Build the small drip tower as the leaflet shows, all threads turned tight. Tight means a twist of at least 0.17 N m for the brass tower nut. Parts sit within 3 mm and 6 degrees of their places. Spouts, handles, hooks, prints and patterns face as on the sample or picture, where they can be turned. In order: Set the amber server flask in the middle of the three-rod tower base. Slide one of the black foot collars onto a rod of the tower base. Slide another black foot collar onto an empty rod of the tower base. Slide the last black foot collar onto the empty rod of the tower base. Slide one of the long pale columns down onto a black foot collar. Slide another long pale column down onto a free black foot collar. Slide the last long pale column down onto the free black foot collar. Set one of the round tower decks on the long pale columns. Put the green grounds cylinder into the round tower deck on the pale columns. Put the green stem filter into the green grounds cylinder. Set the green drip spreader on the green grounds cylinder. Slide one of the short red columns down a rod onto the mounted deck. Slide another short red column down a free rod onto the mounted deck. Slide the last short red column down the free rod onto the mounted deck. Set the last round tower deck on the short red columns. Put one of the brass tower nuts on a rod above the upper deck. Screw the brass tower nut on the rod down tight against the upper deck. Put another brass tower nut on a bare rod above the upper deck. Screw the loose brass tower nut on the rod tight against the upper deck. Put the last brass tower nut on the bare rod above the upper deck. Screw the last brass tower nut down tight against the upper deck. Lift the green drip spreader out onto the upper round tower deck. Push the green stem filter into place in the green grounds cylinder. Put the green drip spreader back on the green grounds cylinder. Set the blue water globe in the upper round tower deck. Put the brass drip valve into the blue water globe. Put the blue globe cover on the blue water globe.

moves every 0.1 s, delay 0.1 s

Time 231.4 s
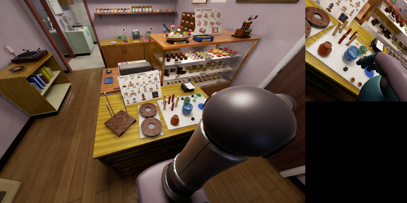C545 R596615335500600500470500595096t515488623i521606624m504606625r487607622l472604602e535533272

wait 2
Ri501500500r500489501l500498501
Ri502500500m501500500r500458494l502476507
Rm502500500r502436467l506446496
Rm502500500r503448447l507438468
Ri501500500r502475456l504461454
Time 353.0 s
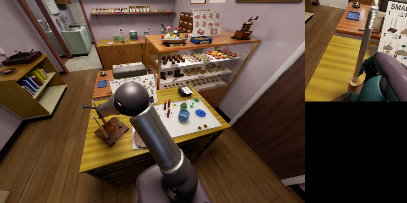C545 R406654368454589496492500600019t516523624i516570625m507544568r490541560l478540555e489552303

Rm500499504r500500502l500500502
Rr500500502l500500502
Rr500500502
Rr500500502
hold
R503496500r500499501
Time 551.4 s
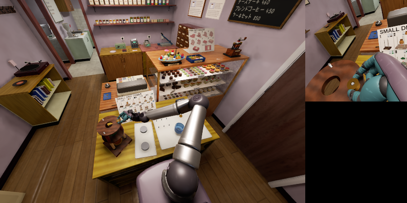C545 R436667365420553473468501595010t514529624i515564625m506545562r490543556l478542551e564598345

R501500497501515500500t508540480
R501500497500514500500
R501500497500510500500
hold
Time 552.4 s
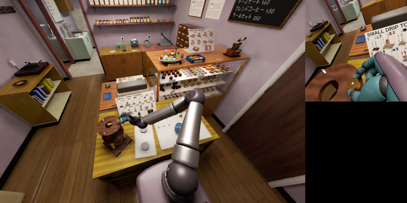C545 R437667365416553487485500599010t514529623i516564625m506545562r490543556l478542551e558592346

R500499499500504500500
R501499499500507500500
R501500498500509500500
R501500498501509500500
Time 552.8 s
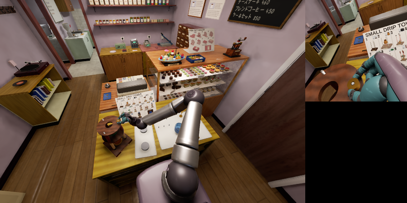C545 R436667365416553490489501599010t514529623i516564625m506545562r490543556l478542551e557592346

hold
Rt509539481
R501499499500502500500
hold
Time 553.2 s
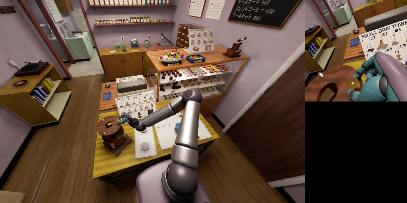C545 R437667365415553496495500600010t515529623i516564625m506545562r490543556l478542551e554591347

hold
hold
R500499499500503500500
R500499499500505500500
R500499498500507500500
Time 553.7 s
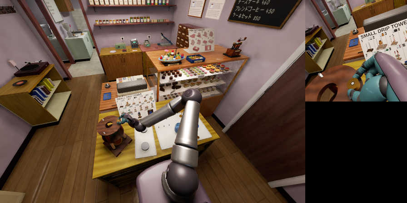C545 R436667365415553497497500600010t515529623i516564625m506545562r490543556l478542551e554591347

R501500498500508500500
hold
hold
hold
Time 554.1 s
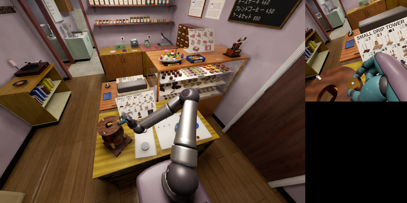C545 R437667365415553503504500600010t514529623i516564625m506545562r490543556l478542551e551590348

hold
R501499500500496500500
R500499501500492500500
R500499502500488500500
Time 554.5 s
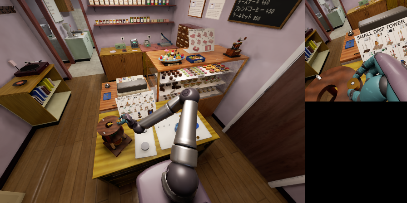C545 R437667365415553501502500600010t515529623i516564625m506545562r490543556l478542551e551590348

R500499502500487500500t507531487i506468485
Rt502511497i502489497
R500499500500495500500t499499500i500502500
Rt499498499i500504500
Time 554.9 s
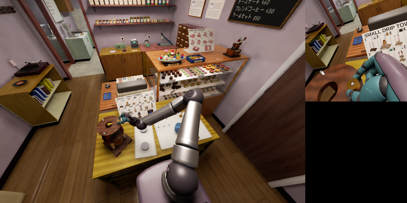C545 R436667365416553490489500599013t516527624i516564625m506545562r490543556l478542551e556591346

Rt499497499i500506500
Rt500493500i500509500m500499505r500498504l500498504
Ri500505500m500499506r500499504l500499503
Rt500497501m500500506r500498507l501498506
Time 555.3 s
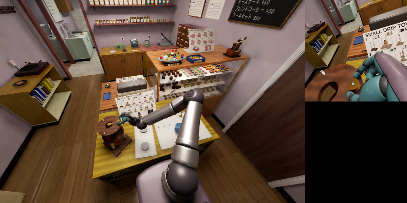C545 R436667365416553490488500599021t515522623i515572625m506544565r490542558l478541553e556591346

Rm500500506r500500504l501500503
Rm500500506r500500504l500500503
Rr500500502l500500502
Rr500500502
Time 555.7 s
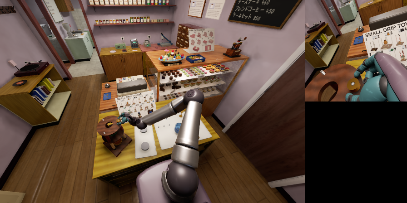C545 R436667365416553490488500599023t515521624i515573625m506544574r490541564l478540558e556591346

Rm500500501
Rr500499501l501500501
Rr500499501
R502497499
R504492499r500500501l500499501
R508485500501500498500t500503500i500497500
R513478501501499496500t501511498i501490498m500500498r500500499l500500499
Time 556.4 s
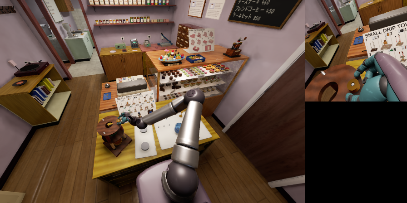C545 R437666365416553490488500599022t515521624i515573625m506544574r490540566l479539559e557590346

R521475503501498492500t500505499i500496499m500499500r500499500l501500500
R531476504502497488500t500498500i499502500m500500501r500500501
R543481505502496484500r500500501l500500501
R553488507503495482500t500495501
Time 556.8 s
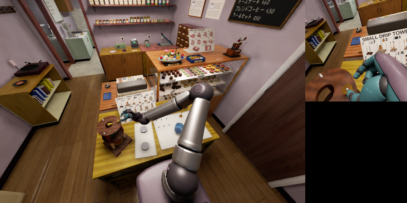C545 R445658366422562489486500599016t515525624i515569625m506543574r490540566l479539559e558576338

R559496508503493481500
R563505507504491481500
R564511506504489482500
R564515505505487483500
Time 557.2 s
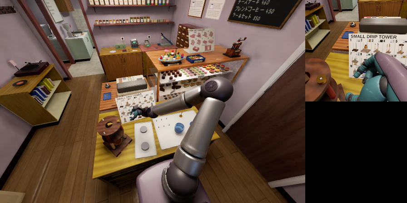C545 R467659369441579486476500597021t515521624i515571625m506544575r490540566l479539560e564559321

R563518505505486484500
R563521503505485485500
R562523502505484486500
R562524500506483488500
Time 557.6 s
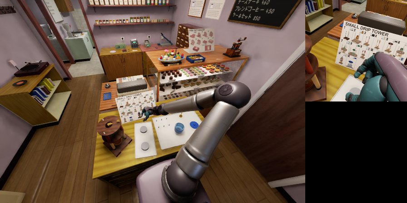C545 R489666370459589482460500592021t515521624i515571625m506544575r490540566l479539560e575561315

R561525500506481489500
R561526499506481490500
R560527498506480491500
R560527497507480492500
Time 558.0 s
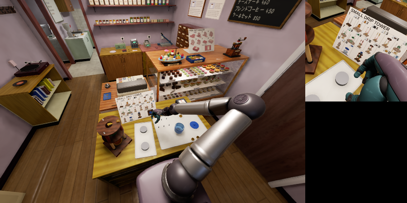C545 R510675371474595481441500581021t515521624i515571625m506544575r490540566l479539560e590572309

R560528496507479492500
R560528495506479493500
R559529495506478494500
R559529494506478495500
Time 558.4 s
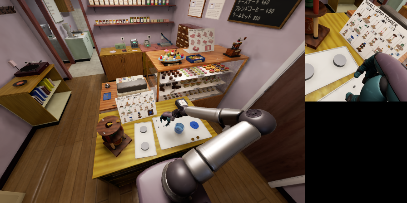C545 R529684370485597483425500566021t515521624i515571625m506544575r490540566l479539560e600583304

R559530494506478496500
R559530493506478496500
R559530493505479497500
R559530493505479497500
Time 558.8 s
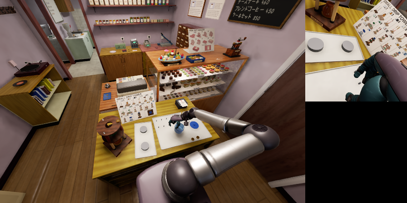C545 R552695368494599488409500542021t515521624i515571625m506544575r490540566l479539560e610601295

R559531493505479498500
R559531493505479498500
R558532493504480499500
R558533493504481499500
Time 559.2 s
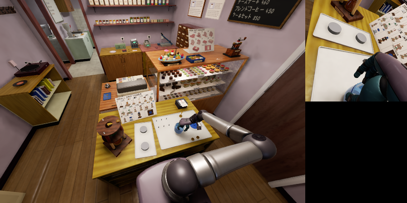C545 R570705366498600492402500522021t515521624i515571625m506544575r490540566l479539560e613610292

R557535493504482499500e501534502
R555537494504483499500
R549538494504485499500
R542538495503487499500
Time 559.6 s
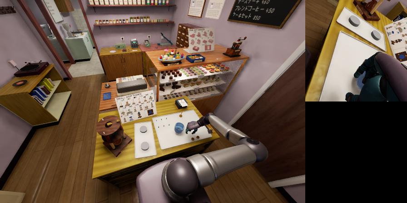C545 R589716365499600497400499501021t515521624i515571625m506544575r490540566l479539560e613621293

R532536496503490500500
R521530497502492500500
R512521498
R505510499501497499500
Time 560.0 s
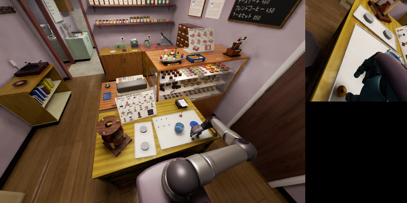C545 R600728363499600500401499489021t515521624i515571625m506544575r490540566l479539560e611631296

hold
hold
hold
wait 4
R498499500
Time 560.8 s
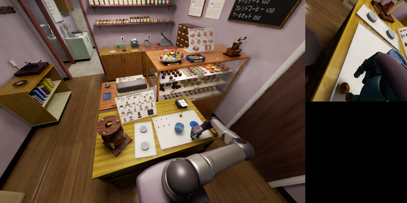C545 R601730363500600500401500487021t515521624i515571625m506544575r490540566l479539560e611632298

hold
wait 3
R500504499
R500509499
R500516499
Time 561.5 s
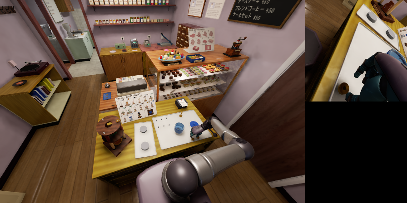C545 R601730364500600500401500487021t515521624i515571625m506544575r490540566l479539560e611632298

R499520499
R499521499
R499520499e494517504
R499515499
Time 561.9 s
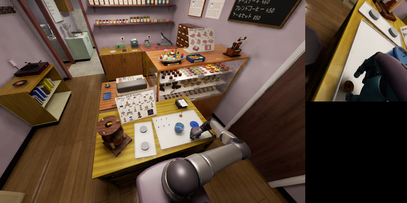C545 R601736364500600500401500487021t515521624i515571625m506544575r490540566l479539560e609636299

R500511499
hold
hold
hold
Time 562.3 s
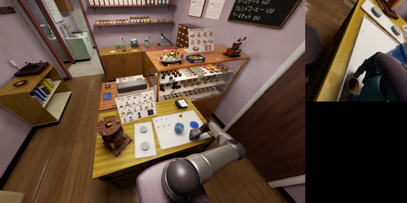C545 R601741363500600500401500487021t515521624i515571625m506544575r490540566l479539560e608641300

Rt500505500i500497500
hold
Rt500505500i500496500
Rt500504500i500497500
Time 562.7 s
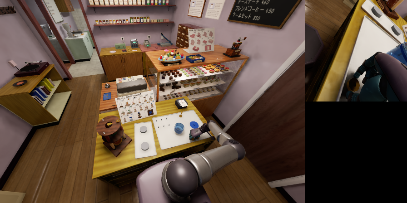C545 R601741364500600500401500487016t515525624i515569625m506544574r490540566l479539560e608641300

Rt500504500i500496500
Rt500504500
Rt500501500i500499500
Rt500506498i501494498m500500498r500500498l500500499
Rt501512497i502489497m500500497r500500497l501500497
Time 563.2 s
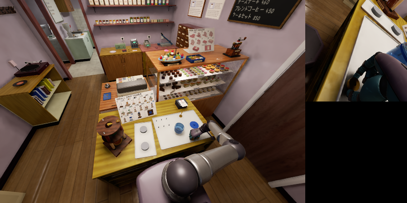C545 R601741364500600500401500487013t515528625i515568625m506544574r490540566l479539560e608641300

Rt501513496i502487496m500500497
R499499499t501513496m500500497r500500497l501501497
R499494499i501487497m500500497r500500497l501500497
R498488499500501500500m500500497
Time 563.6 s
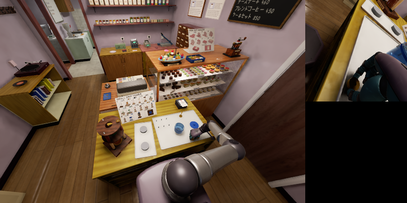C545 R601741363500600500401500487011t515529624i516566625m506544571r490540563l479540556e608641300

R494479498m500500497r500500497l500500498
R489472497500503500500
R480464495500504500500m500500497r500500497l500500498
R471459493500505500500e512468479
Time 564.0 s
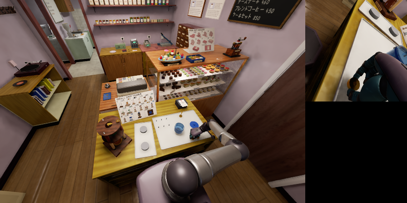C545 R599736363500600500401500489010t515529624i515566625m506544568r490540560l479540554e610637298

R460457490500506500500m500500497r500501498l500501498e511466477
R452458489500507500500e510467477
R446460489500507500500e507467481
R442463489500507501500m500501498r499501499l500501499
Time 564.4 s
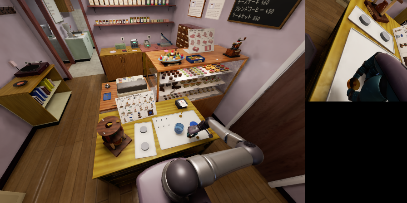C545 R588723361501600500400501495010t515529624i515566625m507544564r491541557l479540552e614626291

R441463490500506501500
R440466490500506501500
R440467491500505500500r500502499
R439467491500505500500e495470505
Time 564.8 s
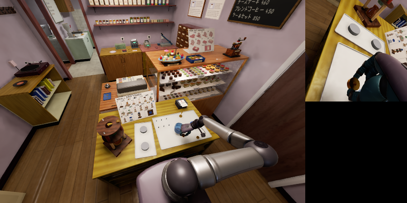C545 R566709357500600500400500504011t515530624i515566625m507545562r490541557l478541551e614611287

R438468491500505501500e493471509
R438468491500505501500e491471512
R438468491500505501500e488470517
R438468492500505500500e485468521
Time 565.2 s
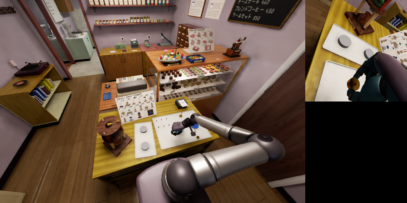C545 R548699355500600500400500509011t515530624i515566625m507545562r490543556l478541551e612603290

R438469492500505500500e481465524
R438470492500504500500
R438470492500504501500
R438469492500504501500
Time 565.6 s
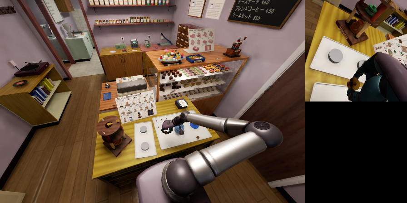C545 R527689353501600500401501515011t515530624i515566625m507545562r490543556l478541551e606591298

R438470493500504501500
R438470493501504500500
R437471493
R438471492501503500500
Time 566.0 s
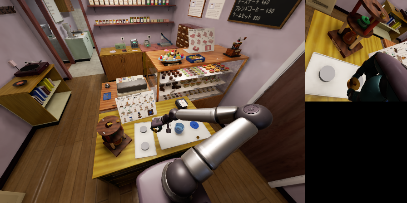C545 R504677350500600500402500520011t515530624i515566625m507545562r490543556l478541551e589573311

R438471492500503501500
R438471492500503501500
R437471492500503501500
R437472492
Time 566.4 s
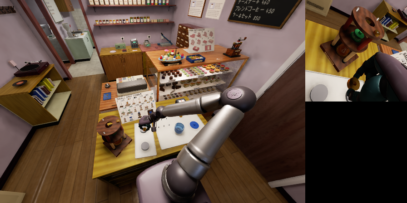C545 R485669348500600500403500523011t515530624i515566625m507545562r490543556l478541551e575562315

R437473492500503500500
R437474492
R436475492500503500500
R436476491501502501500
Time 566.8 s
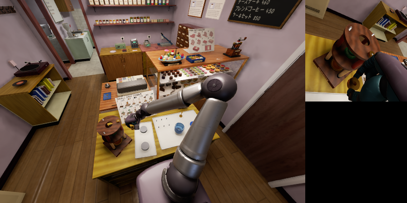C545 R461659346501600499403501526011t515530624i515566625m507545562r490543556l478541551e550550317

R436478491501502501500
R436481490501502501500t500512497i503486496
R436486490
R438491490500502500500
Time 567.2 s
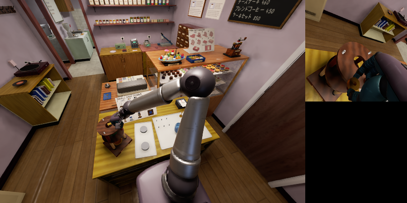C545 R442653344500600500404500528011t515530624i515566625m507545562r490543556l478541551e535547315

R445500491
R454508492
R467515494501501501500
R479519495
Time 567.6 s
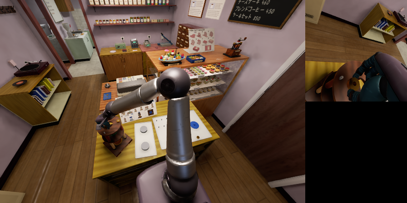C545 R423652341501600499404501530011t514529624i516566625m507545562r490543556l478541551e518547315

R490517497
R497514498
R500508499
hold
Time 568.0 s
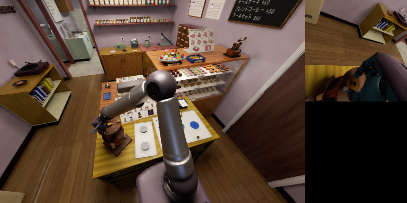C545 R417658340500600500405500530011t514529624i516566625m507545562r490543556l478541551e510550315

Rt503513497i501487496
hold
hold
hold
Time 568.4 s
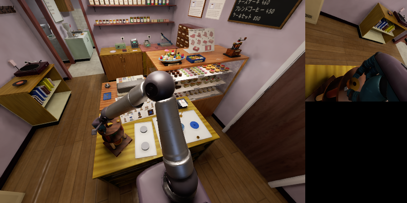C545 R416659340500600500405500530011t516529624i516566625m507545562r490543556l478541551e509550315

hold
R503499500
R504499500
hold
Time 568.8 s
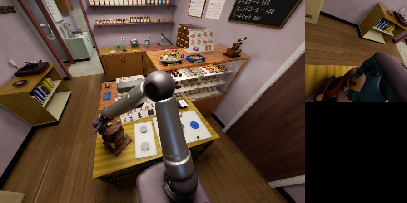C545 R416659340500600500405500530011t516529624i515566625m507545562r490543556l478541551e509550315

hold
hold
R501500499
R502502498
R502505498500501500500
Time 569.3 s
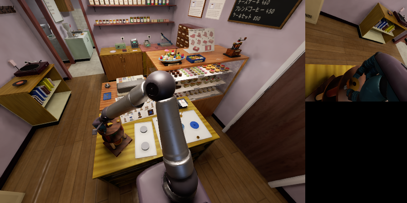C545 R417659340500600500405500530011t516529624i515566625m507545562r490543556l478541551e509550315

R503507498
R502508499
R502509499
R502509499
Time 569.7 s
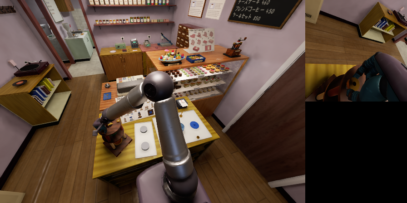C545 R417661340500600500405500531011t516529624i515566625m507545562r490543556l478541551e507550315

R502508499
R502505500t500513496
R502503499500501500500
R501501499500506500500
